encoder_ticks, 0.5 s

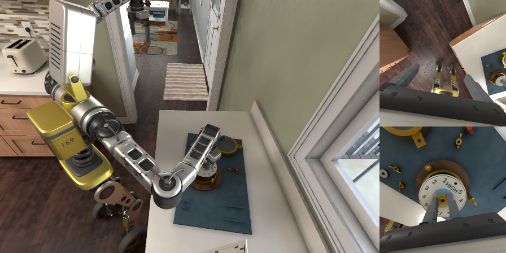R joints 101 96 -103 111 -92 89 19, 324 -466 96, 0 0 -100, -8 -100 0, 23. L joints 140 7 -128 36 -39 115 -156, 487 154 465, 0 0 -100, 0 -100 0, 110. Torso joints 461. Base. Camera -151 -737 846, 56 45 -69, 67 -74 6
3202,3139,882,3307,1006,3063,2268,23,3645,2130,592,2460,1609,3360,268,110,461,0,0,2048

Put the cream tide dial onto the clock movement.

3175,3136,861,3305,992,3019,2265,14,3645,2131,592,2460,1609,3360,268,110,461,0,0,2048
